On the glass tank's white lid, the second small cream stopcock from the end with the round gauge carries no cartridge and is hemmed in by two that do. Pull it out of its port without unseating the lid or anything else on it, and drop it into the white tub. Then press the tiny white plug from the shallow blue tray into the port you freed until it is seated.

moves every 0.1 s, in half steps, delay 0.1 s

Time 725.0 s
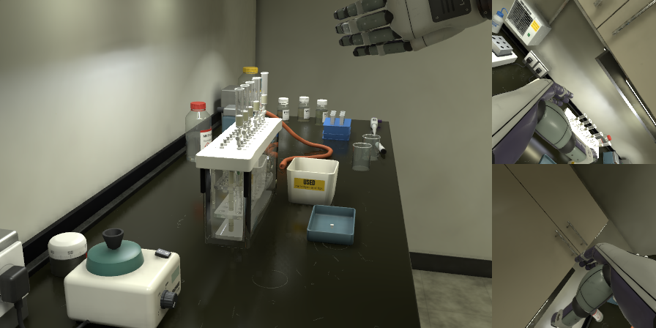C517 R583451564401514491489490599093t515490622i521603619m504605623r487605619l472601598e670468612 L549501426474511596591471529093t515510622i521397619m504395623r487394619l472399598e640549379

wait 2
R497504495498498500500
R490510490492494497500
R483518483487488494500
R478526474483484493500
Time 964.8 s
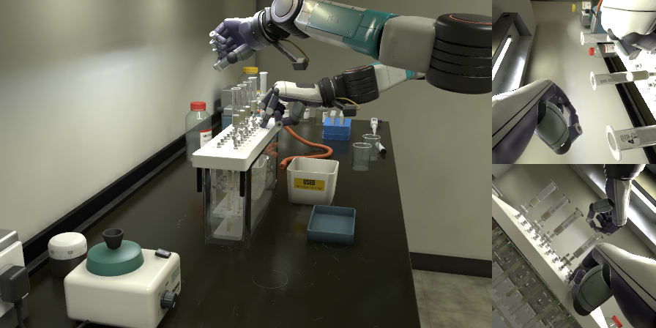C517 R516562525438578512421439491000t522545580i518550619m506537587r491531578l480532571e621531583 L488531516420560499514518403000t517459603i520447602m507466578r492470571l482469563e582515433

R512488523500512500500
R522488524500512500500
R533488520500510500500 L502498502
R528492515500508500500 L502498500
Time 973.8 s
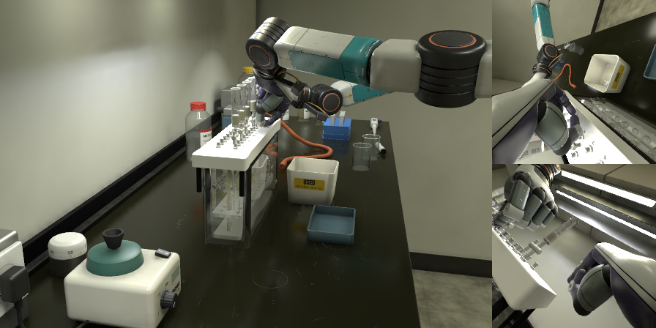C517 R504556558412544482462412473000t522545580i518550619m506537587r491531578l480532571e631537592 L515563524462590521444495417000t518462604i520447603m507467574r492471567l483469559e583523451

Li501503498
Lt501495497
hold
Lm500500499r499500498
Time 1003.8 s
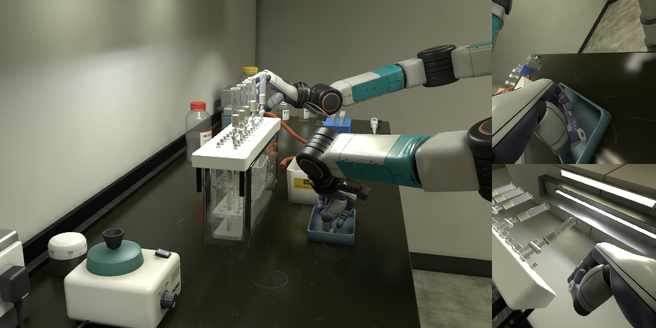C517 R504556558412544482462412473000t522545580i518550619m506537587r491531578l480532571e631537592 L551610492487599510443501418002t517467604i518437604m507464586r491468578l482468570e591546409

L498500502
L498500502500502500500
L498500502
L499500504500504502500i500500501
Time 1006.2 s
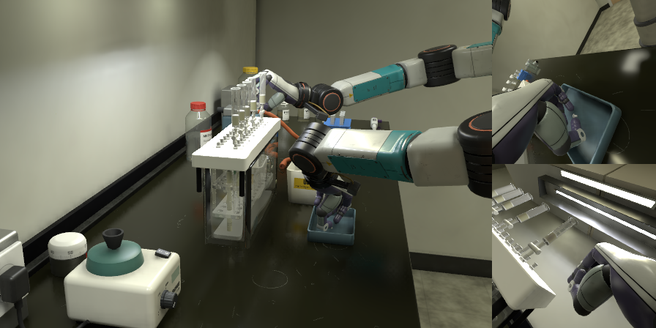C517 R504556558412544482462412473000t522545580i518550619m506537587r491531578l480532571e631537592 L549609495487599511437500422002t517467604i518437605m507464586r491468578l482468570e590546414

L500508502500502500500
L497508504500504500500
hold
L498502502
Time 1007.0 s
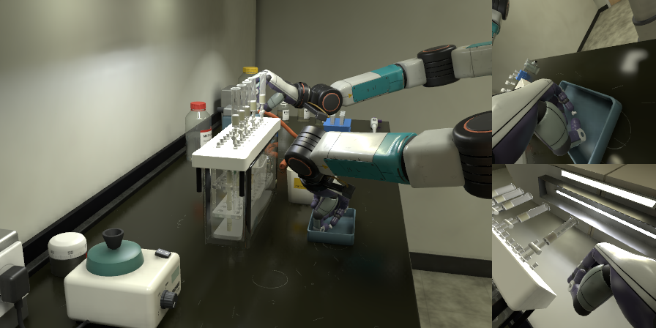C517 R504556558412544482462412473000t522545580i518550619m506537587r491531578l480532571e631537592 L548611495487599511436501423002t517467604i518437604m507464586r491468578l482468570e589547417

L496500499
L496500499
hold
L500500500
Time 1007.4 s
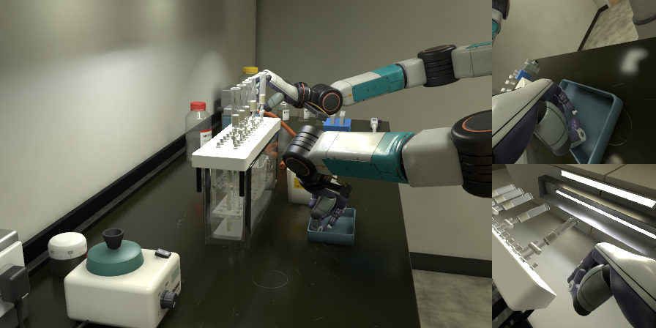C517 R504556558412544482462412473000t522545580i518550619m506537587r491531578l480532571e631537592 L547611495487599511436501423002t517467604i518437605m507464586r491468578l482468570e589547417

L504498503
L504496503e498492498
L502490500
L502488498
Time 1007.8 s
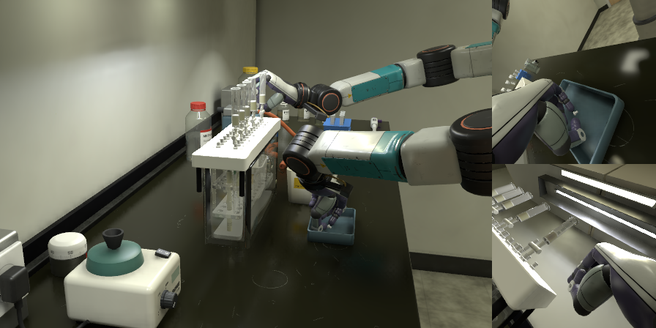C517 R504556558412544482462412473000t522545580i518550619m506537587r491531578l480532571e631537592 L547610496487599511436500423002t517467604i518437605m507464586r491468578l482468570e589546417

hold
R500500500
R499500504
hold
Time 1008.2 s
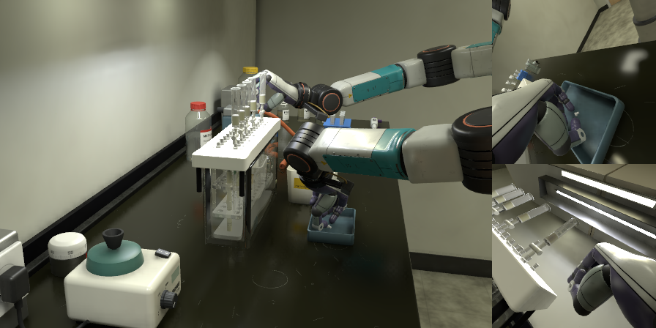C517 R504556558412544482462412473000t522545580i518550619m506537587r491531578l480532571e631537592 L547609496487599511436500423002t517467604i518437605m507464586r491468578l482468570e589545417

hold
L504502503503488507500
L505504505504480511500
R501498496 L506504501502486509500
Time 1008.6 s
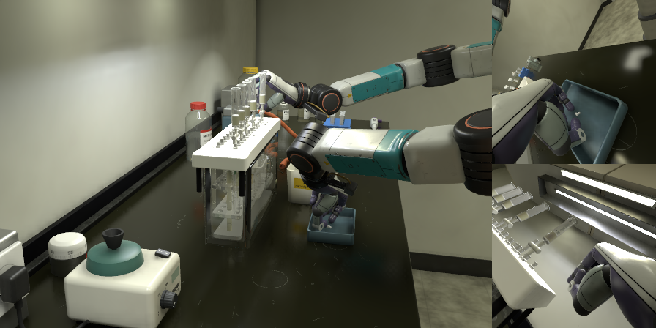C517 R504556558412544482462412473000t522545580i518550619m506537587r491531578l480532571e631537592 L547610496484598511441499420002t517467604i518437605m507464586r491468578l482468570e589546416

L504502501
L502504502
L500504500
hold
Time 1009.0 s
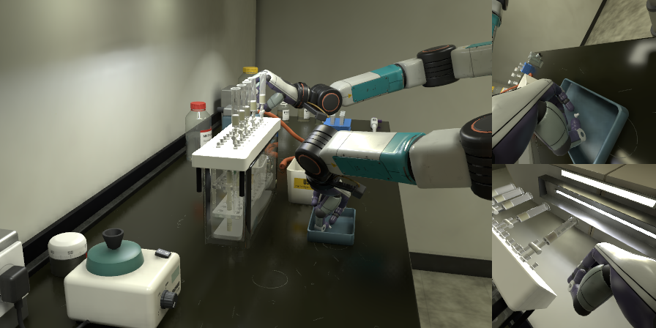C517 R504556558412544482462412473000t522545580i518550619m506537587r491531578l480532571e631537592 L547610497481597511444498417002t517467604i518437605m507464586r491468578l482468570e590546413

hold
hold
L500502500500504500500i500500499
L500502500500506500500t500498500i500502499
L502502500500506500500t500495500i500505499
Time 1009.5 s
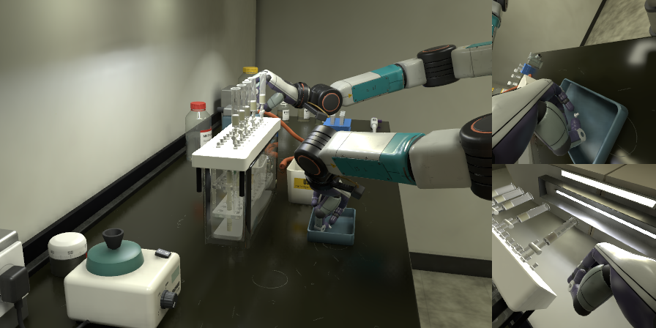C517 R504556558412544482462412473000t522545580i518550619m506537587r491531578l480532571e631537592 L547611497481597512442499418002t517467604i518437604m507464586r491468578l482468570e590546413

L502502500500502500500
R502498500 L500500498i500504500
Lt500498500i500504500
R500498500 L500500500i501504499
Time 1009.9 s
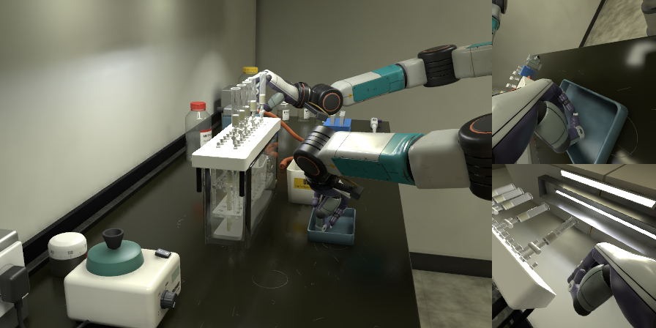C517 R504556558412544482462412473000t522545580i518550619m506537587r491531578l480532571e631537592 L548611497481597512441499419000t517462604i519442604m507464586r491468578l482468570e590547414

R498500498 L498500500t500498500i501504499
Lt500501499i500501500
Lt501498498i500502499m500501497r500501497l501500498
Lt501499498i500501499m500502496r500501496l501501496
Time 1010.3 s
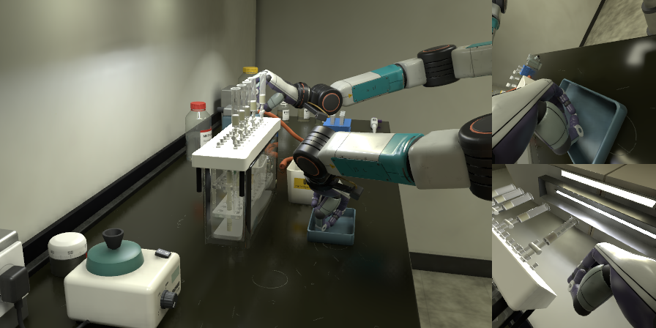C517 R504556558412544482462412473000t522545580i518550619m506537587r491531578l480532571e631537592 L548611497481597512441499419000t517462604i520446603m507464586r491468578l482468570e590547413

Lt500498499i500502499m500502496r500501496
Lm500502496r500501496l501500497
Lm500501496r500501496l501500498
Lr500501496l501500498
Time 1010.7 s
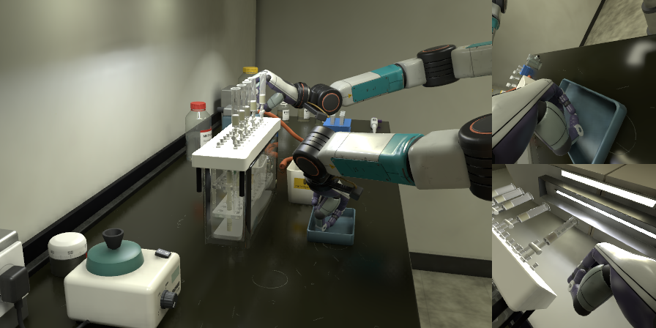C517 R504556558412544482462412473000t522545580i518550619m506537587r491531578l480532571e631537592 L547611497481597512441499419000t518461603i519446603m507466581r492470574l483469565e590547413

Lm500500498
hold
Lt500498499i500503498m500500499r500500497
Ll501500500
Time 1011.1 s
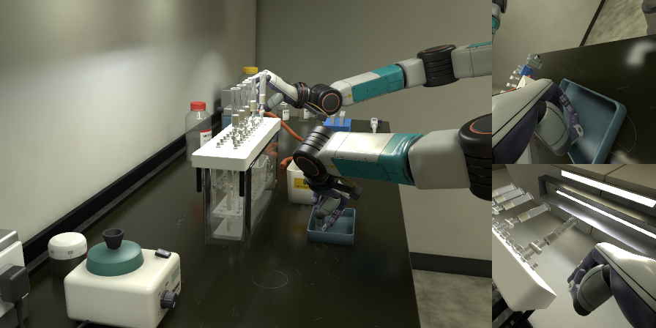C517 R504556558412544482462412473000t522545580i518550619m506537587r491531578l480532571e631537592 L547611497481597512441499419000t517461604i519446603m507466579r492470572l483469563e590547413

Lt500497499m500500499
Ll501500500
Lm500501499r500500497
R504498501 L502498500m500501499l501500500
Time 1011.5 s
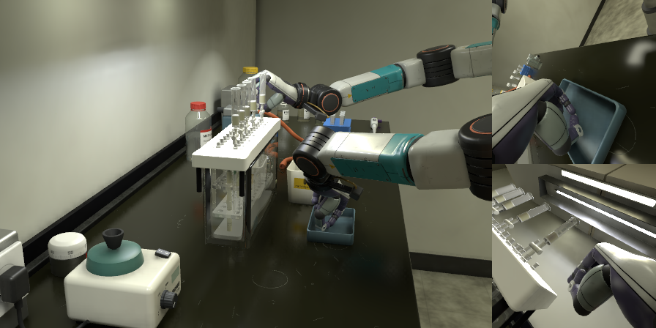C517 R504556558412544482462412473000t522545580i518550619m506537587r491531578l480532571e631537592 L547611496481597512442499419000t517461604i520446603m507466578r492470570l483469563e590547413

L502496502i500502499
L502492502r499500499
R502498502 L500490500m500500501
L500490500l500499502
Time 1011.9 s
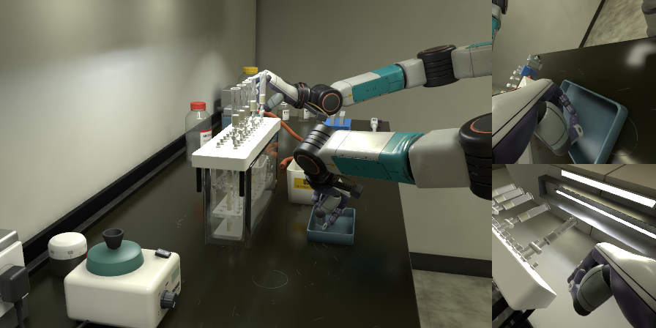C517 R504556558412544482462412473000t522545580i518550619m506537587r491531578l480532571e631537592 L548610497481597512441499419000t517461604i520446603m507467577r492470570l483469562e590546413

L500490500
hold
R501498496 L502496498
L502498498
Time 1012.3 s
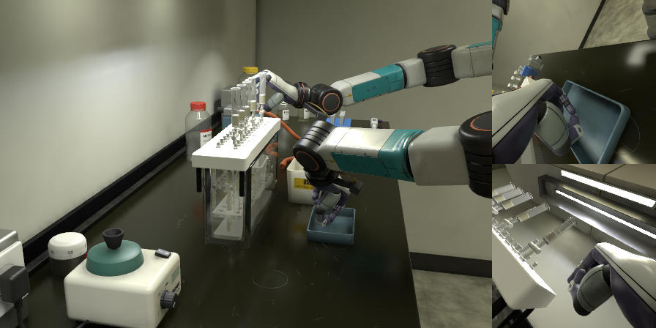C517 R504556558412544482462412473000t522545580i518550619m506537587r491531578l480532571e631537592 L547608497481597512441499419000t517461604i520446603m507467578r491470570l482469563e590546413

hold
L500500500
L500504500
L502508500
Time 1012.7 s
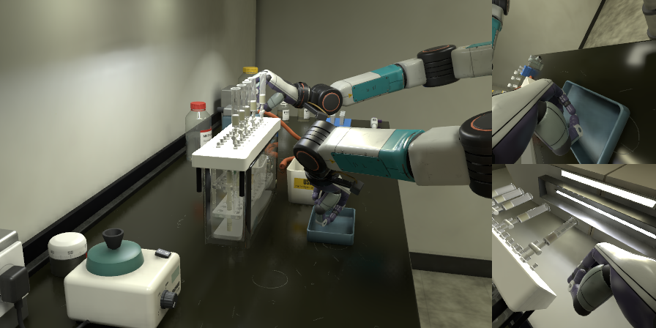C517 R504556558412544482462412473000t522545580i518550619m506537587r491531578l480532571e631537592 L547608497481597512441499419000t517461604i520446603m507467578r491470570l482469563e590546413

L502510500
L500508500
L500504500
L500502498
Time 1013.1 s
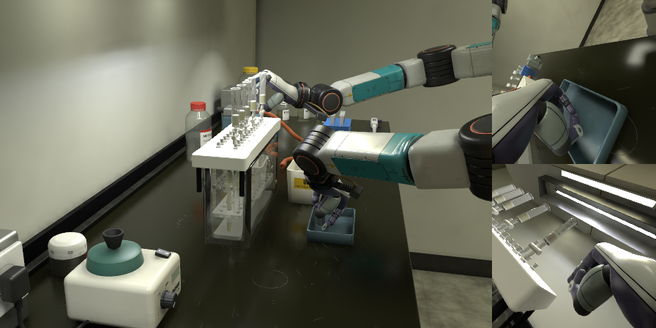C517 R504556558412544482462412473000t522545580i518550619m506537587r491531578l480532571e631537592 L547610497481597512441499419000t517461604i520446603m507467578r491470570l482469563e590547413

hold
Lt500498498i500501499r500500499l501500501
L502500500t500499500i500501500r500500499l501500500
R502498500 Lt500501500i500499500r500500499l500499500
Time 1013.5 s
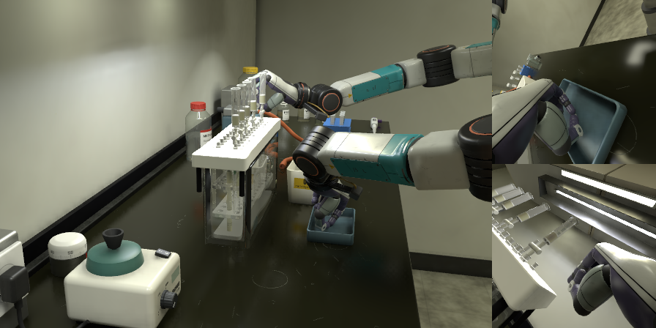C517 R504556558412544482462412473000t522545580i518550619m506537587r491531578l480532571e631537592 L547611497481597512441499419000t517461604i520446603m507467578r492470570l482469563e590547413

L502500500r499500500l500500501
L500500500t500502500r499500500l500500501
L500498498t500503500i499495501m500499503r500500502l500500502
L500498498t500505501i498493502r500500502
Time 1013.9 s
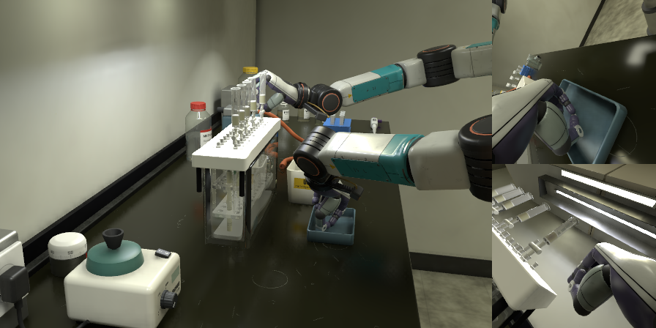C517 R504556558412544482462412473000t522545580i518550619m506537587r491531578l480532571e631537592 L548611497481597512441499419000t517463604i520445603m507467578r491470571l482469563e590547413

Lt500506500i498492502m500499503r500499503l501500504
Lt500503500m499499503r500499503l501500505
L502500502i499495501m499499503r500499503
Lm500499503r500499503l500499502
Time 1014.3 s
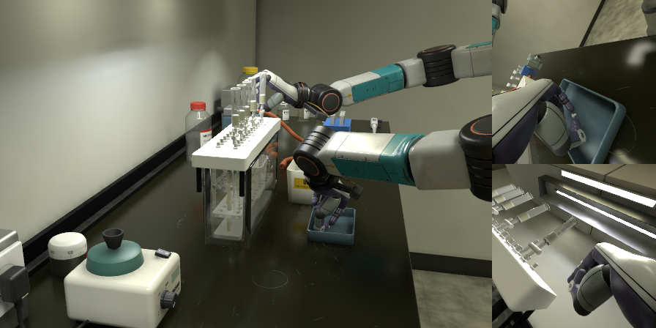C517 R504556558412544482462412473000t522545580i518550619m506537587r491531578l480532571e631537592 L547611497481597512441499419001t517468604i518438604m506465582r491469575l482469567e590547413

Lm500499503l500499502
Li499498501m500499503l500499502
Ll500499502
L500500500
L500498502i499499502
L498496502
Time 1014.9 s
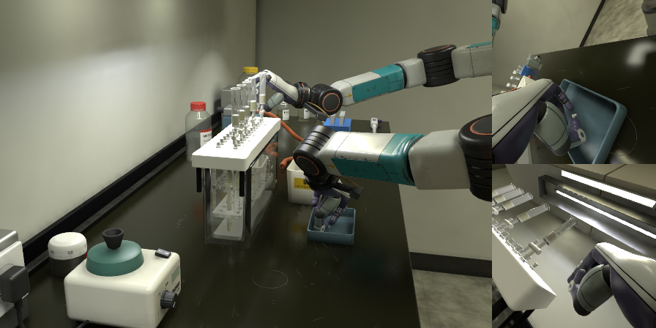C517 R504556558412544482462412473000t522545580i518550619m506537587r491531578l480532571e631537592 L548610497481597512441499419003t517468604i518436605m506464587r491468578l482468570e590547414

L496496501i500499501
L495496503
Li500501500
Li500502499
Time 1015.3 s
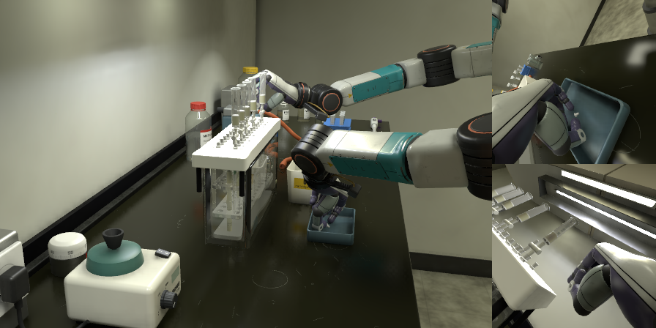C517 R504556558412544482462412473000t522545580i518550619m506537587r491531578l480532571e631537592 L547610498481597512441499419003t517468604i518435606m506464587r491468578l481468570e590547414

hold
hold
L502500500502502502500
R500500502 L501502504502504502500
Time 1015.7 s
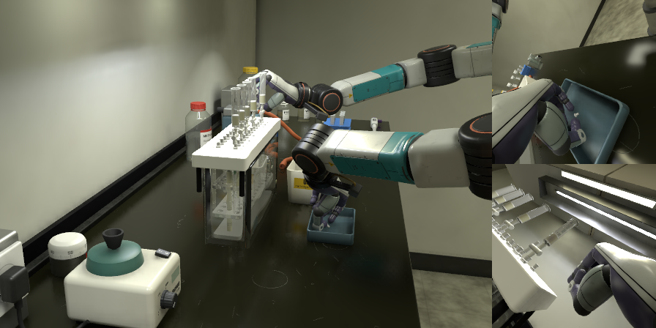C517 R504556558412544482462412473000t522545580i518550619m506537587r491531578l480532571e631537592 L547610497481597512441499419003t517468604i518437605m506464587r491468578l481468570e590547414

L501504504e497494504
Le498496502
L500502500
R500498500
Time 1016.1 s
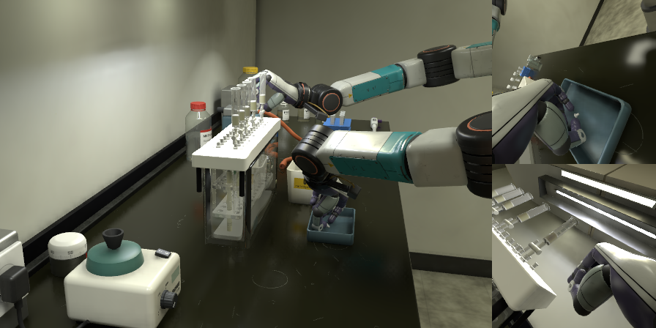C517 R504556558412544482462412473000t522545580i518550619m506537587r491531578l480532571e631538592 L547610498480597513440499420002t517468604i518437604m506464587r491468578l481468570e590546415

R500498500 L500502498
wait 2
Lt500497500i500503500
Lt500495500i500504500
hold
